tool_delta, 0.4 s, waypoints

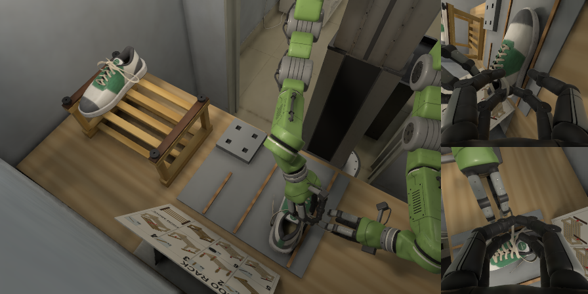R 215 850 260, 38 82 -43, -76 0 -65, 0, tips 18 -3 143, 18 8 144, -18 14 147, -18 -14 146. L 281 910 255, -65 62 44, 64 76 -12, 35, tips 19 29 143, 18 -22 141, -18 -7 144, -18 4 142. Base. Camera 1024, -4 87 49, 100 4 0

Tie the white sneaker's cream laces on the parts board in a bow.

Rt500507496i500487494m500500500r500500500 L500500500500500500518t500509504i500492506m500509495r500493497 B500500500
